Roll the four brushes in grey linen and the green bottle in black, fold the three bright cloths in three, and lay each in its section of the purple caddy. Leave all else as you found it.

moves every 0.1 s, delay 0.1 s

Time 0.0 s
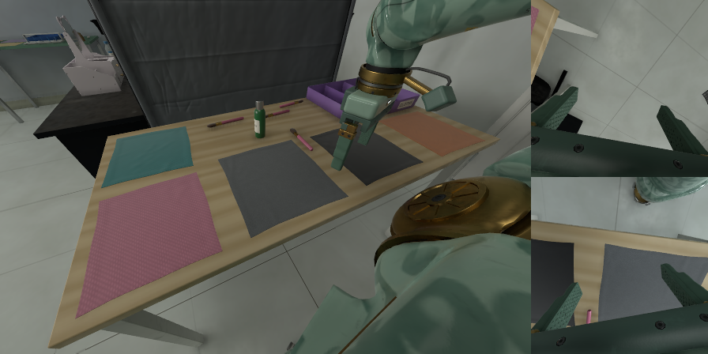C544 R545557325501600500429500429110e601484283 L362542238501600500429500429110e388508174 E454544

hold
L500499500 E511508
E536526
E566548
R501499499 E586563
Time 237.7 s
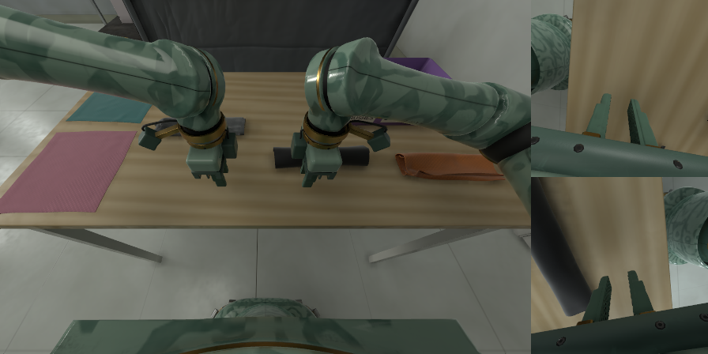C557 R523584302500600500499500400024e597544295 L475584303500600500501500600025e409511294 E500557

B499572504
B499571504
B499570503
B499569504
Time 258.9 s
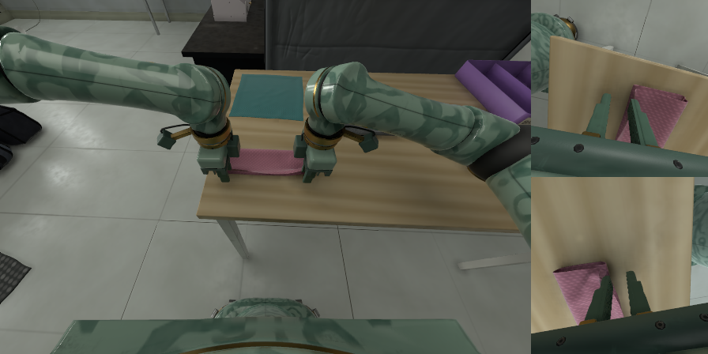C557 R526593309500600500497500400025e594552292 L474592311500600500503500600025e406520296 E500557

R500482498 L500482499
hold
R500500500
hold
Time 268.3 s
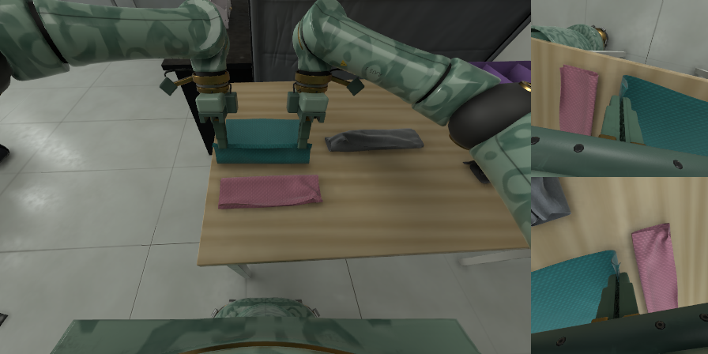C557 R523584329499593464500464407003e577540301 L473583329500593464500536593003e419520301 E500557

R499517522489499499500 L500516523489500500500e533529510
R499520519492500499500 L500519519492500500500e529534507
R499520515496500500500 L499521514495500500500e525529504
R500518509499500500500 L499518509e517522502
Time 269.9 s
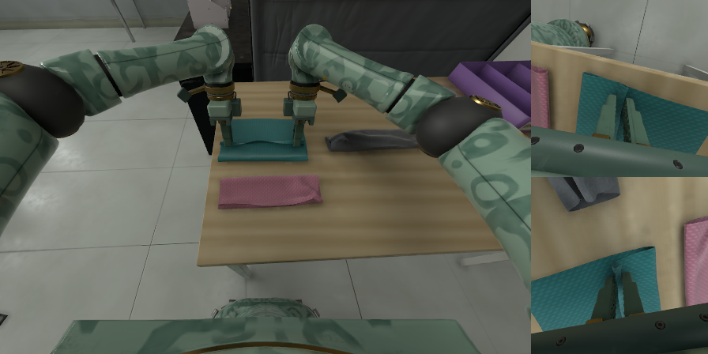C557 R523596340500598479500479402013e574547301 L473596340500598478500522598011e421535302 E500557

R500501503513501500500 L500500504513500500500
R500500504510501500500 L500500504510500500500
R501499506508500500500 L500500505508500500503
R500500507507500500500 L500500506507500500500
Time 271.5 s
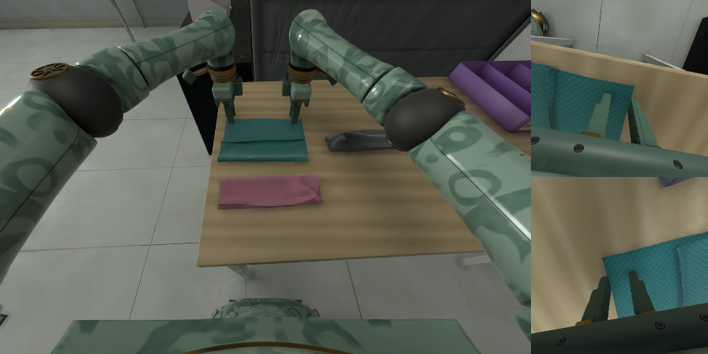C557 R523594365500600500500500400026e558544302 L473594366500600499500501600025e435536304 E500557

hold
R501503501 L501502500
R501505501 L501505501
R501505501 L502506502
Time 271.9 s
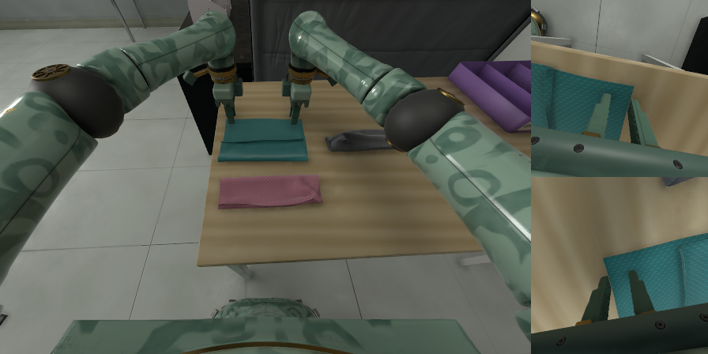C557 R524595366500600500500500400026e558544303 L473595366500600500500500600025e435537304 E500557

R502505502 L502505502
R502505502 L502505502
R502505501500500500497 L501505502500500500497
L501503500
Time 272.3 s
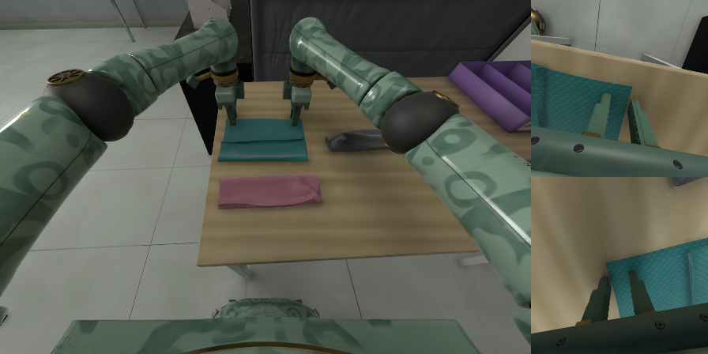C557 R525598367500600500500500400023e557545303 L474597367500600500501500600023e439539304 E500557

R500502499500500500495 L500502499501499500496
R500502498 L500502498
R500502498500500500497 L500502498500500500496
R501502498 L500502498
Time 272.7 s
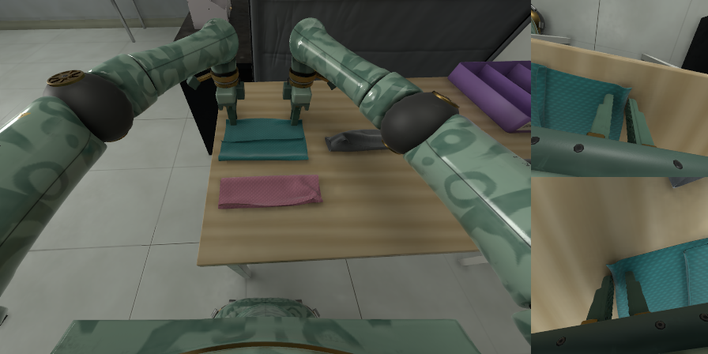C557 R525598366500600500500500400015e558545303 L474597367500600500500500600015e438539304 E500557

R501502498500500500497 L500502498500500500496
R500502497 L500502497
R500502497500500500494 L500502497500500500495
R501502496500500500494 L500502496500500500495
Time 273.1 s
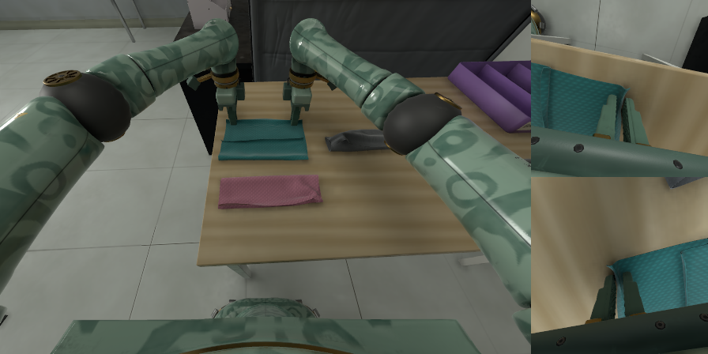C557 R524598366500600500500500400003e559546303 L474597366500600500500500600003e437539304 E500557

R501502496 L499502496
L499502496
R500502498
L500502499
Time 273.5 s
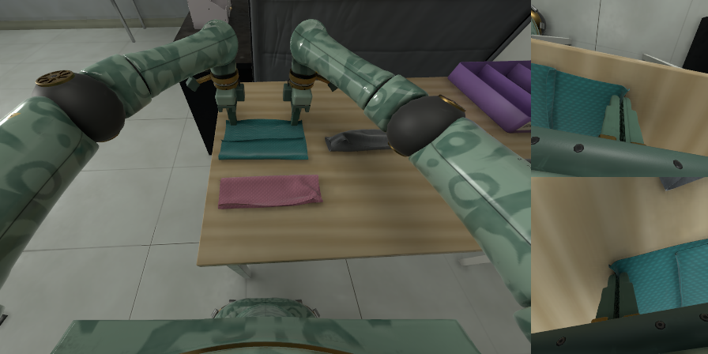C557 R525598365500600500500500400003e561547302 L474597365500600500500500600003e434539304 E500557

hold
hold
R501493497501500501500 L500493497501500500500
R501484495503500501500 L500484494503500500500
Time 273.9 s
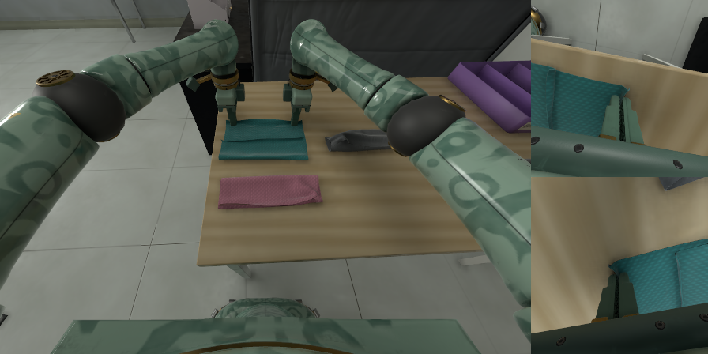C557 R524597364500600500500500400003e561546302 L474597364500600500500500600003e435538304 E500557

R501476490507500500500 L500476490507500500500
R501473485510500500500 L499473485510500500500e466481495
R501474480514501500500 L499475479513500500500
R502478476516501500500 L500479476515500500500
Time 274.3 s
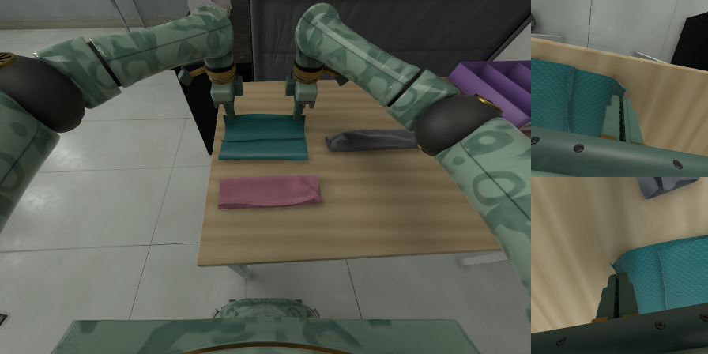C557 R525587358500599516500516401003e576545300 L474586358500599515500485599003e420531302 E500557

R501486478513500500500 L500486477514500500500
R501493483510500500500 L500493482511500500500
R501497485509500500500 L500496485509500500500
R501497485509500500500 L500497486509500500500
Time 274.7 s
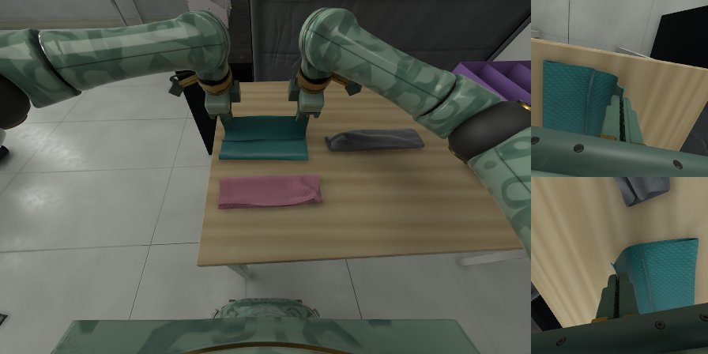C557 R525583351500595532500532405003e584546298 L474583351500595532500468595003e411528299 E500557

R501498485509500500500 L500499485509500500500
R501501486509501500500 L499502485509500500500
R501503486510501500500 L500503485509500500500
R501505485510500499500 L500504485510500501500
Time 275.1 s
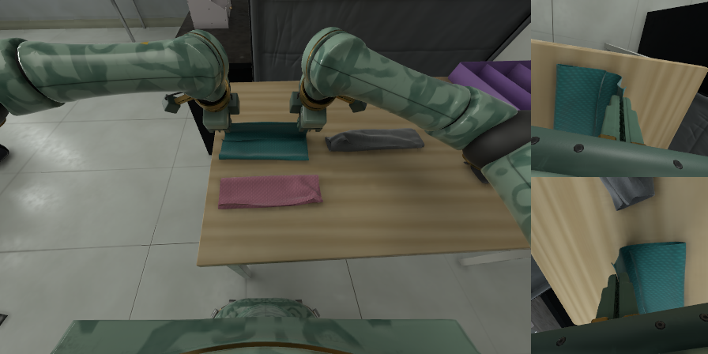C557 R525583344500589545499545411003e590548295 L474583344500589545500455589003e406528297 E500557

R501510481512500499500 L499510481512500501500
R501515479514501500500 L499516478514500500500
R501518479512501500500 L500519479512500500500
R501519483508500500500 L500519482507500501500
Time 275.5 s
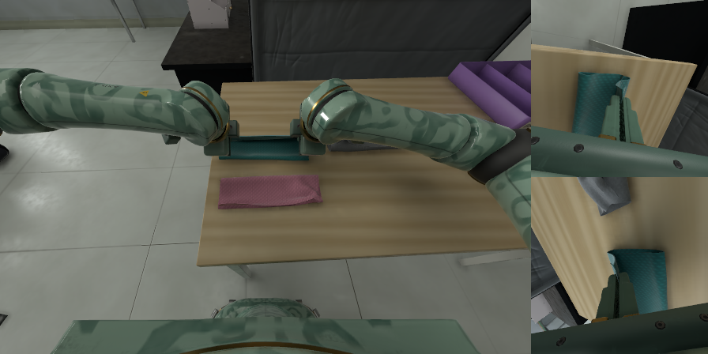C557 R525589335500578562499562422003e595555291 L474589335501578562500438578003e402533296 E500557

R501517488 L500516487503500501500
R501513492 L500512492
L499507496
R500502499
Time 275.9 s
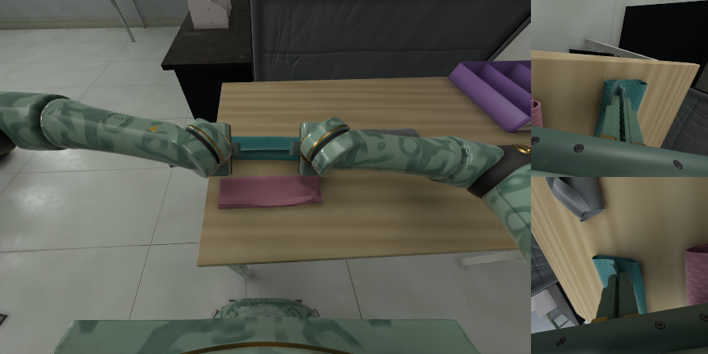C557 R525594331499576565500565424003e596559289 L474594331500576564500436576003e403537296 E500557

hold
hold
R501499500493500499504 L499499500493499500504
R501499499486500499506 L499499500486499500506
R500498499483500500500 L500498499484500500500
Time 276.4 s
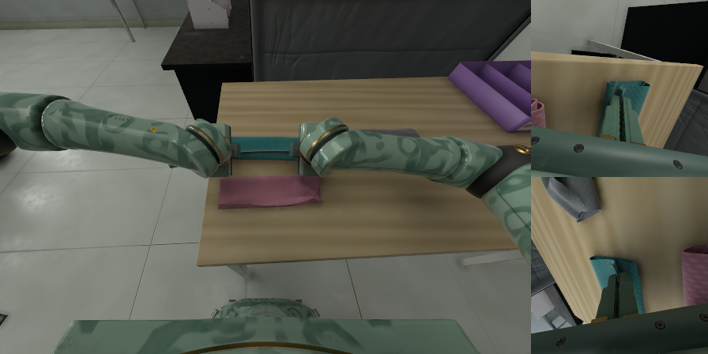C557 R525595331500581559500559419008e596557290 L473594331500581559500441581008e403535296 E500557

R499498498483500500504 L501498498483500500504
R499498497483500500500 L501498498483500500500
R499500497483499500503 L500500497484500500503
R500500497484499500500 L500500496484500499500
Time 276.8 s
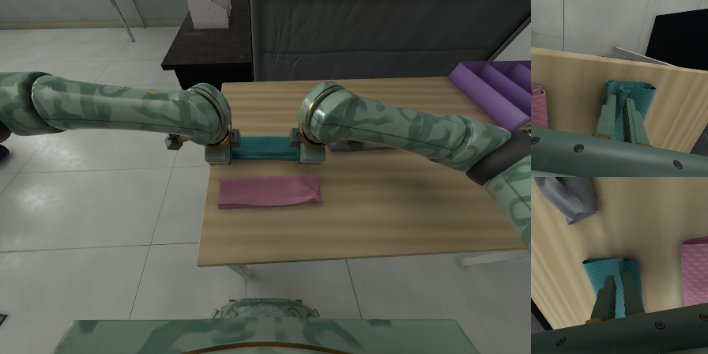C557 R525594330500593537500537407015e593552293 L474594331499593537500463593015e404532296 E500557

R500500496484500500500 L500500496484500499500
R499500494485500500500 L500500495485500500500
R499500493486500500500 L500500494486500500500
R500500493487500500500 L500501493486500499500
